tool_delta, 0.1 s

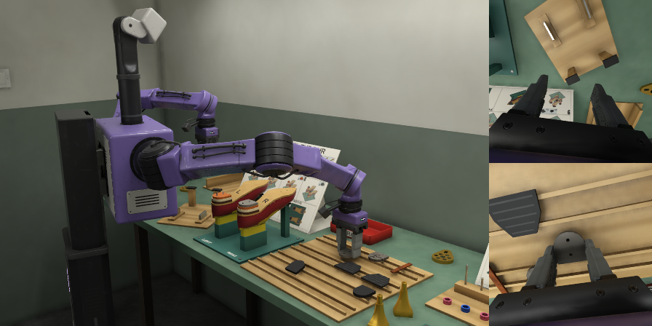R 288 588 1342, 1 100 0, -59 0 81, 45. L -147 411 1786, 0 100 0, -52 0 86, 68. Base. Camera 621, -1 23 97, 100 3 0

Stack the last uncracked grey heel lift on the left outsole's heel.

R509518446500500500496 L500500500 B500500500
